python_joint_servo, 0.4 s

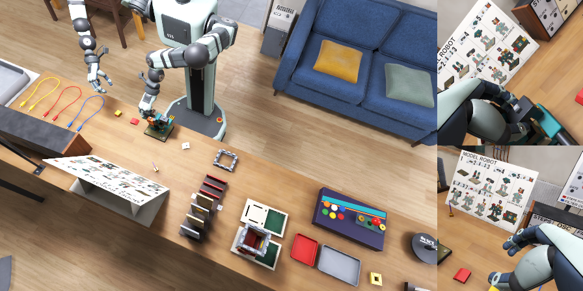R joints 153 50 -5 128 -8 4 -26, 450 -218 203, -1 58 -82, 100 0 -1, 36, tips 13 15 105, 19 64 105, 5 63 106, -8 34 55. L joints 112 5 63 113 66 27 17, 465 -8 152, 2 -7 -100, -100 2 -2, 22, tips 13 -20 105, 21 -55 106, 6 -55 105, -8 -36 47. Torso joints 770. Base. Camera 964 521 1154, -43 -13 -89, -40 91 6
right.servo_j([2.665, 0.869, -0.095, 2.232, -0.140, 0.068, -0.461])
right.gripper.move(0.036)
right.move_thumb(0.013, 0.015, 0.105)
right.move_index(0.019, 0.064, 0.105)
right.move_middle(0.005, 0.063, 0.106)
right.move_ring(-0.008, 0.034, 0.055)
left.servo_j([1.959, 0.088, 1.103, 1.973, 1.144, 0.465, 0.296])
left.gripper.move(0.022)
left.move_thumb(0.013, -0.020, 0.105)
left.move_index(0.021, -0.055, 0.106)
left.move_middle(0.006, -0.055, 0.105)
left.move_ring(-0.008, -0.036, 0.047)
torso.move(0.770)
base.move(0.000, 0.000, 0.000)

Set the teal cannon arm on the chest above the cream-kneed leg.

right.move_thumb(0.012, 0.015, 0.105)
left.servo_j([1.959, 0.086, 1.103, 1.974, 1.145, 0.466, 0.298])
left.gripper.move(0.043)
left.move_thumb(0.013, -0.010, 0.105)
left.move_index(0.020, -0.067, 0.105)
left.move_middle(0.006, -0.067, 0.105)
left.move_ring(-0.008, -0.035, 0.051)
